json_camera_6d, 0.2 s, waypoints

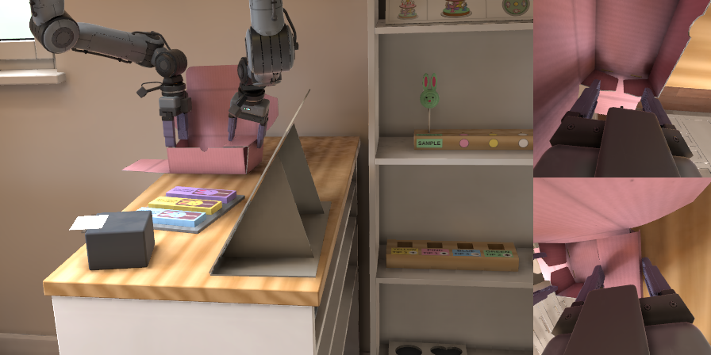R -56 -105 1980, -11 80 59, 96 25 -15, 70. L -248 -108 2035, 4 96 29, -29 29 -91, 76. Base. Camera 534, -5 -96 -28
{"right": {"position": [-0.056, -0.105, 1.980], "rotation": [0.267, -0.549, 0.792, 0.957, 0.249, -0.151], "gripper": 0.070}, "left": {"position": [-0.248, -0.108, 2.035], "rotation": [0.956, 0.045, -0.289, -0.290, 0.286, -0.913], "gripper": 0.076}, "base": [0.000, 0.000, 0.000]}

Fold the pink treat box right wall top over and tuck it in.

{"right": {"position": [-0.056, -0.101, 1.981], "rotation": [0.263, -0.559, 0.786, 0.963, 0.203, -0.177], "gripper": 0.056}, "left": {"position": [-0.249, -0.094, 2.032], "rotation": [0.951, 0.041, -0.306, -0.305, 0.278, -0.911], "gripper": 0.077}, "base": [0.000, 0.000, 0.000]}
